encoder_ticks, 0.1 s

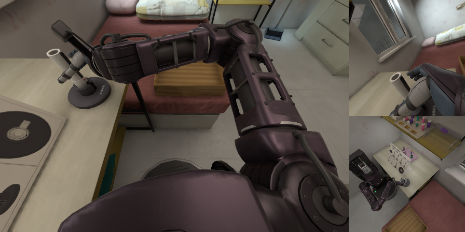R joints 96 16 -83 122 33 -61 151, 427 199 865, 2 92 -38, 100 -4 -3, 81, tips 13 -10 103, 18 88 105, 4 90 106, -11 90 102, -24 88 86. Torso joints 358. Base. Camera 116 -14 1062, 49 -10 -87, -20 -98 0
3136,2232,1102,3439,2425,1350,3772,81,13,-10,103,18,88,105,4,90,106,-11,90,102,-24,88,86,358,0,0,2048

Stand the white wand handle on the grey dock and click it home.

3134,2231,1097,3440,2418,1352,3776,81,13,-11,103,18,89,105,4,90,106,-10,91,102,-24,87,86,375,0,0,2048
